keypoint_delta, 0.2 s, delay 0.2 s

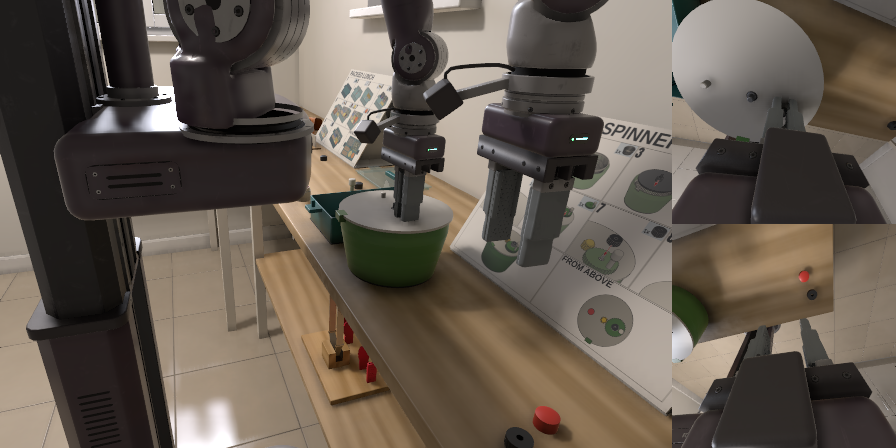R 176 173 377, 1 100 0, 27 0 -96, 45. L 115 242 628, 0 100 0, 41 0 -91, 9. Base. Camera 364, 1 39 92, 100 -2 0

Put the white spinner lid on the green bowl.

R500500500 L500501500505500486493500514 B500500500
